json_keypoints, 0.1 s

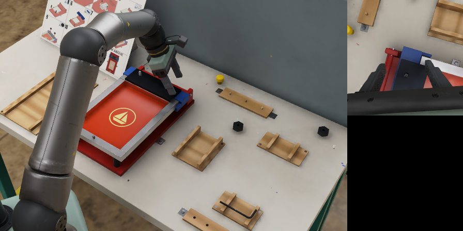R 527 388 115, 31 -24 -92, -61 -79 1, 73. Base. Camera 78 -660 1121, 27 65 -71, 92 -39 0
{"arm": {"points": [489.8, 416.8, 225.8, 554.9, 424.6, 115.1, 498.4, 350.6, 115.8]}, "base": [0.0, 0.0, 0.000]}

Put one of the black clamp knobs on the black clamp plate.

{"arm": {"points": [526.0, 363.2, 229.5, 574.4, 394.8, 115.2, 548.5, 309.0, 115.6]}, "base": [-0.1, 0.2, 0.000]}
